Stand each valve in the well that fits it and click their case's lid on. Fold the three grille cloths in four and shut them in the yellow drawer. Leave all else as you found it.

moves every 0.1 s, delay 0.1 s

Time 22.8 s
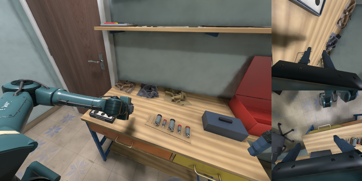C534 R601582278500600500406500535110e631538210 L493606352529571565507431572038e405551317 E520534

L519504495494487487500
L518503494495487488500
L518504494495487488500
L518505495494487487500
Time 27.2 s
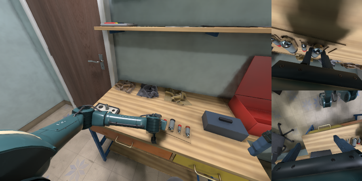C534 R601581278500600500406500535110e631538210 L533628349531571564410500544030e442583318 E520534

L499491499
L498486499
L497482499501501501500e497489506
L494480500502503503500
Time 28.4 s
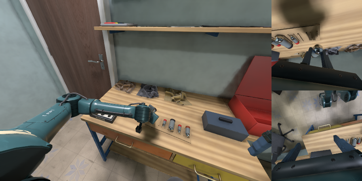C534 R601581278500600500406499535110e631538210 L519612352530570564431469566030e426567322 E520534

L479492506505513512500e480482499
L479492506505513512500e481482498
L479492507506512512500e480483497
L479493507506512513500e480485496
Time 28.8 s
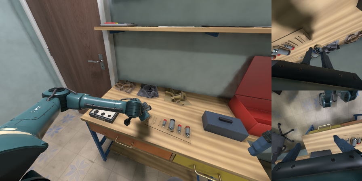C534 R601581278500600501406499535110e631538210 L510609355530570564452452574030e418559322 E520534

L479493507505513513500e482485495
L479494506505513513500e481485494
L479494506505513512500e482485493
L479494506505513512500
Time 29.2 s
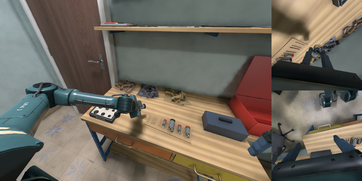C534 R601582278500600500406499535110e631538210 L500606357529571565478439576030e409553319 E520534

L479494507506513513500
L479495507506513513500
L479496506505513513500
L479496506505512512500
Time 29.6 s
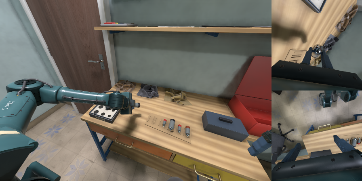C534 R601582278500600500406499535110e631538210 L491604360528571565505431573030e402548315 E520534

L479496506506513512500
L479497506505513513500
L479497507505513513500
L479498507505513513500
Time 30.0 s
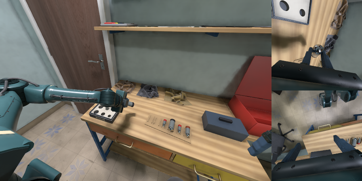C534 R601581278500600501406499535110e631538210 L482602363528571565532430563030e395546310 E520534

L479499507506513513500
L479499506506513513500
L479499506505513512500
L479500506505513512500
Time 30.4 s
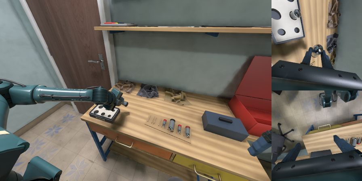C534 R601582278500600500406499535110e631538210 L473602366527571565556433549030e389544304 E520534

L478501507505512513500
L478500507505512513500
L479501507505513513500
L479501506505513513500
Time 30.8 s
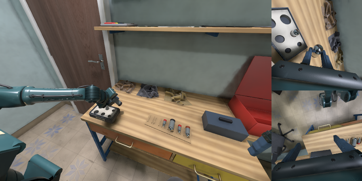C534 R601582278500600500406499535110e631538210 L463602369526571565576443531030e384543298 E520534

L479501506505513513500
L479502506505513513500
L479503507505513513500
L479503507505513513500
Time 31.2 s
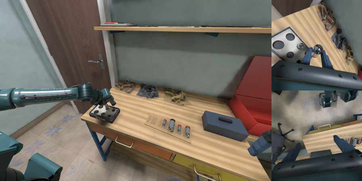C534 R601582278500600500406499535110e631538210 L454603371526571566590458511030e381543293 E520534

L478503506505513513500
L479503506505513513500
L479503507505513513500
L478505506504513513500
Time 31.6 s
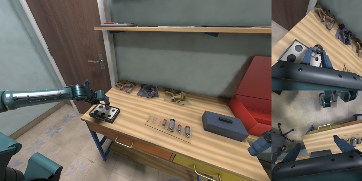C534 R601581278500600501406499535110e631538210 L446604374525570566596476489030e378544289 E520534

L478507506504512513500
L479509505503511512497
L482513504502509510500
L486517503501506508500
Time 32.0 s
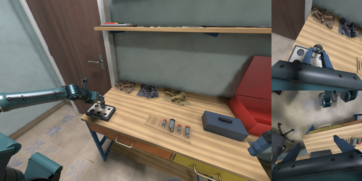C534 R601582278500600501406499535110e631538210 L437604377525570567595494471030e376544286 E520534

L490520502500503505500
L494522501499501503500
L496522500498500502500
L498518499
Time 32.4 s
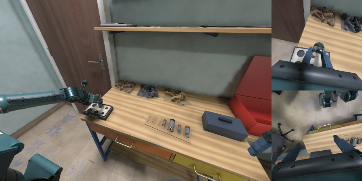C534 R602581281500600501406499534110e632537213 L435609380524569568594500466030e378544288 E520534

L499515499
hold
L500508500
hold
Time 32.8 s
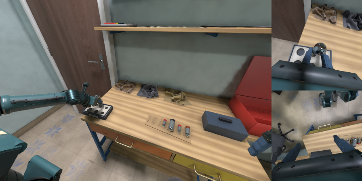C534 R601582278500600501406499535110e631538210 L434612378524570567594501465030e377545287 E520534

hold
hold
L500505500
L500502500
L500498499
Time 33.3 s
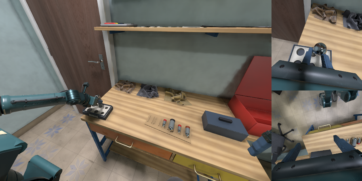C534 R601582278500600501406499535110e631538210 L434612378524570567594501466030e377545287 E520534

L500493499
L501488500499500499500
L501489500
L500491500499500500500
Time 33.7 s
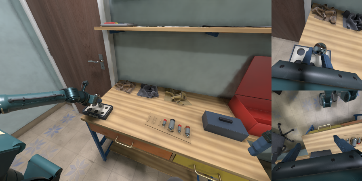C534 R601581278500600500406499535110e631538210 L434609377524571566594499466030e377544286 E520534

L500494500
L500496500
hold
hold
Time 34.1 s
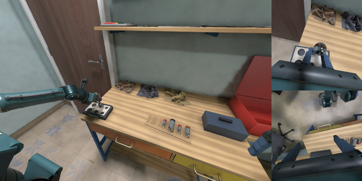C534 R601581278500600500406500535110e631538210 L434607378524572565594499466030e376544285 E520534

hold
L502500499
L506501497499500500500
L513501493498500501500
L521501490496500502500
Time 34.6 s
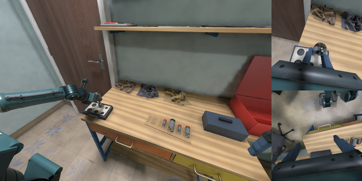C534 R601581278500600500406500535110e631538210 L436607377524572565594499466030e377544286 E520534

Re499500500 L531501486495500502500e509494517
L538501482494500502500
L540500480493500503500
L541503479492500503500
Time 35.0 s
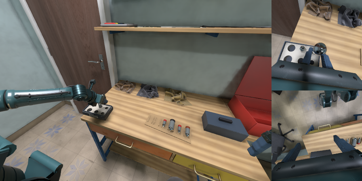C534 R601582278500600500406500535110e631538210 L450608370522578559594500466030e382542295 E520534

L538505481493500502500
L534509484494500502500e521495525
L525516489496500502500e520497522
L516523493497500501500e516503516
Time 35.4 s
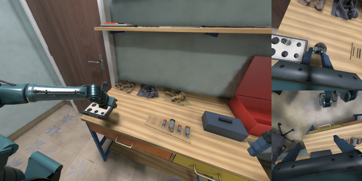C534 R601582278500600500406500535110e631538210 L465611362518584551594500466030e391541306 E520534

L507529496e511508511
L503530498e508508509
L501528499e506508505
L500524500
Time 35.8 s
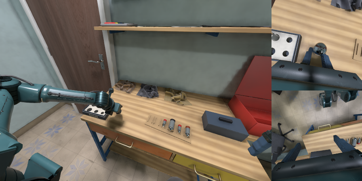C534 R601581278500600501406500535110e631538210 L468622361518585549594500466030e395544310 E520534

L500517500
L499512500
L500508500
L500505500
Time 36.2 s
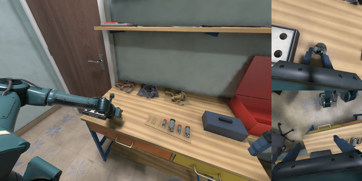C534 R601581278500600501406500535110e631538210 L468629361518585549594500466030e397546311 E520534

L500504500
L500504500
hold
hold
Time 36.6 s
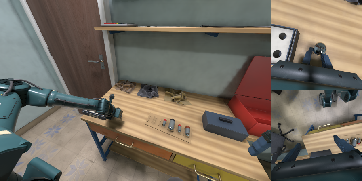C534 R601581278500600501406499535110e631538210 L468630361518585550594500466030e397547311 E520534

L500504500499500500511
hold
hold
hold
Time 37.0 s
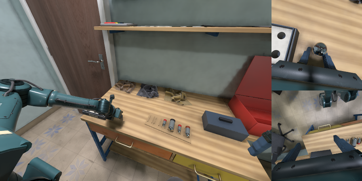C534 R601581278500600500406500535110e631538210 L468631361518585549594499466041e397547311 E520534

hold
L500500500
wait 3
L500499500501500500500
L500497500502500500500
L500495501504500499500
L500492502507500498500
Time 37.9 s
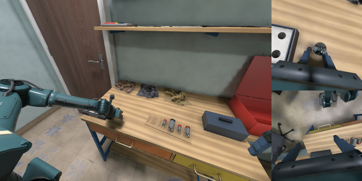C534 R601581278500600500406499535110e631538210 L468630361518584551594500466041e396547311 E520534

L501489502509500496500
L501487502510500496500
L501488502509500497500
L500489502508500497500
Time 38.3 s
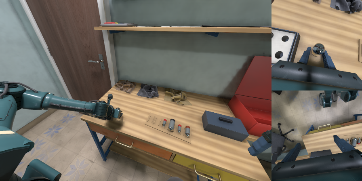C534 R601581278500600500406499535110e631538210 L469625362522576561594500466041e393548308 E520534

L500493501505500498500
L500496500503500499500
hold
hold
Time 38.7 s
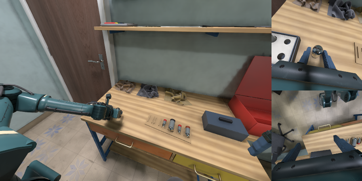C534 R601581278500600500406499535110e631538210 L469622362524571566594500466041e392549306 E520534

hold
L500500500500500500497
hold
L500500500500500500497
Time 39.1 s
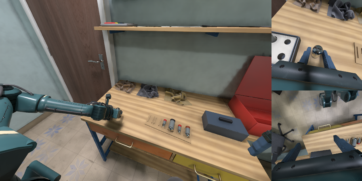C534 R601581278500600500406500535110e631538210 L469622362524571567594500466038e391549306 E520534

hold
L500500500500500500497
hold
L500500500500500500497
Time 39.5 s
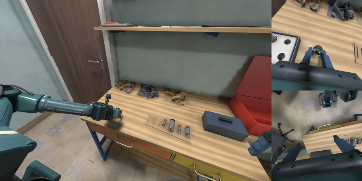C534 R601581278500600500406500535110e631538210 L469622362524571567594500466032e391549306 E520534

hold
L500500500500500500497
hold
L500500500500500500497
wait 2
L500498500
L500495500
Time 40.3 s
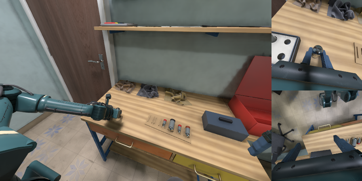C534 R601581278500600500406500535110e631538210 L469622362524571566594500466030e391549306 E520534

L500486500
L500478501
L498470501
L495465502
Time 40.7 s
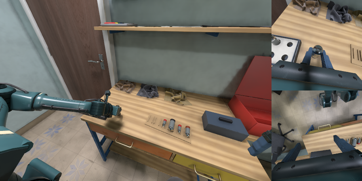C534 R601581278500600500406499535110e631538210 L468613362524571567594500466030e389546304 E520534

L489465505
L482469508
L474476512
L469482515
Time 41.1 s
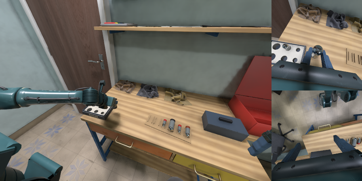C534 R601581278500600500406499535110e631538210 L461600366524571567594500466030e382542296 E520534

L464490516
L461495516
L460498517
L460499518
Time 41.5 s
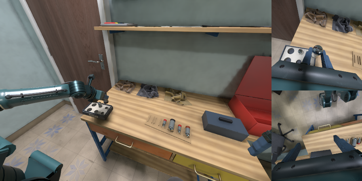C534 R601581278500600501406499535110e631538210 L445597373524570567594500466030e377543286 E520534

L459500517
L460501516
L463502515
L468505514
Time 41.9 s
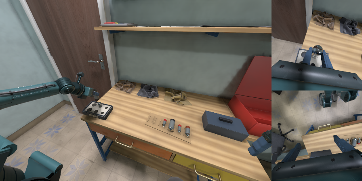C534 R601581278500600501406499535110e631538210 L428597380524570567594500466030e374544281 E520534

L476509510
L485513506
L492518503
L497521501
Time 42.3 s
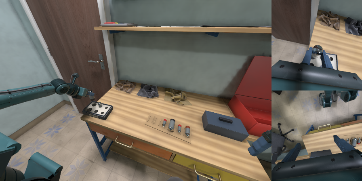C534 R601581278500600501406499535110e631538210 L420603383524570567594500466030e375544282 E520534

L500521500
L500520500
L500516500
L500512500
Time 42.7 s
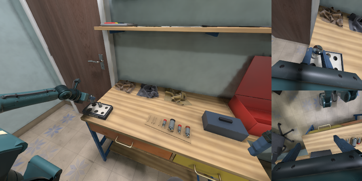C534 R601581278500600500406500535110e631538210 L420611383524570567594500466030e376545284 E520534

L500508500
L500505500
hold
hold
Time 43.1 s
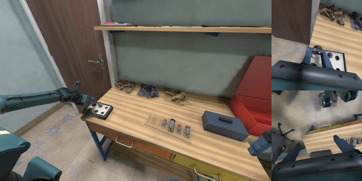C534 R601581278500600500406500535110e631538210 L420614383524570567594500466030e376545285 E520534

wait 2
L500500500
L500502500
L500504501
L499506501
L499507500
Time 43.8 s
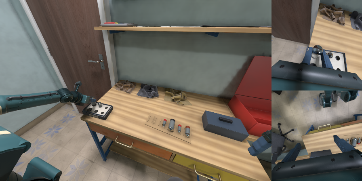C534 R601581278500600500406500535110e631538210 L420615384524570567594500466030e376545285 E520534

L500509500
L500510501
L500510500
L500509499
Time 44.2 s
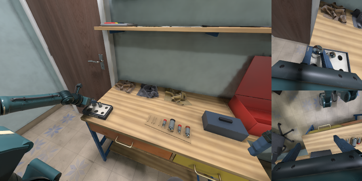C534 R601581278500600500406500535110e631538210 L420619384524570567594500466030e377546287 E520534

L500506500
L500504500
hold
hold
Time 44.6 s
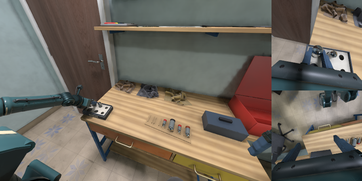C534 R601581278500600501406499535110e631538210 L420621384524570567594500466030e377546288 E520534

L499502500499500500510
hold
hold
hold
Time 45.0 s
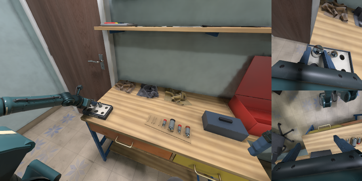C534 R601581278500600500406500535110e631538210 L420621384524571566594500466040e378546288 E520534

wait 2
L500500499
L500498498
L498495494
L495493491
L491491488
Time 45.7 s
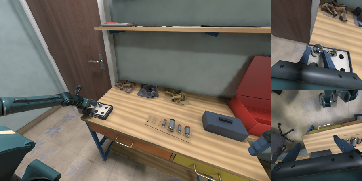C534 R601581278500600500406499535110e631538210 L419620382524571566594500466040e376546285 E520534

L487489487500500500497
L481492491
L476497496500500500497
L483500499
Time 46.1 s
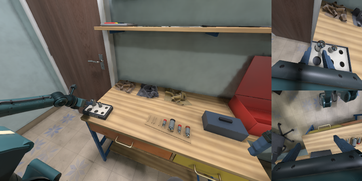C534 R601581278500600501406499535110e631538210 L412616378524571567594500466034e373545278 E520534

hold
hold
Re499500500 Le501496503
hold
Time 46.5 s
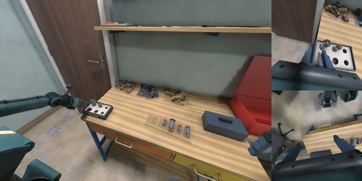C534 R601581278500600500406499535110e631538210 L409616377524571567594500466034e373544277 E520534

hold
hold
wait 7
L500500501
hold
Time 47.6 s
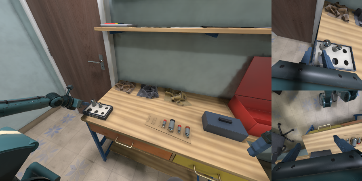C534 R601582278500600500406500535110e631539210 L409617377524571567594500466034e373545278 E520534

hold
Le499500499
Le499500500
hold
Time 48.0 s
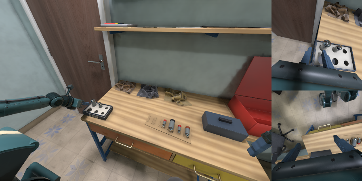C534 R601582278500600500406500535110e631539210 L409617378524571567594500466034e373545278 E520534

L500500500500501500500
hold
hold
hold
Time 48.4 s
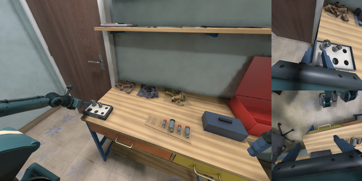C534 R601582278500600500406500535110e631539210 L409617378525571566594500465034e373544278 E520534

hold
L501500500
Le512458522
Re500500500 Le521439536
Le524444539
Le526447542
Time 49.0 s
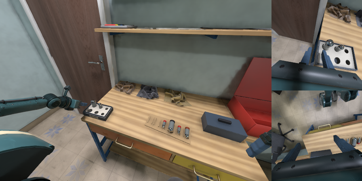C535 R601585278500600500406500535110e631542210 L403620377521571568596500471034e372543277 E520534

L521498512500506500497
L520506521e542445568
L522520529e549460580
L530535536e551480585
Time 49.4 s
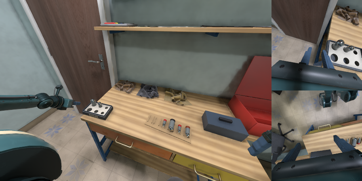C534 R601581278500600500406500535110e631539210 L392614377513569571597504477034e375529279 E520534

L541546538e551499586
L550554535495514494497e545516577
L556558527e537527564
L555554517495510493497e526531546
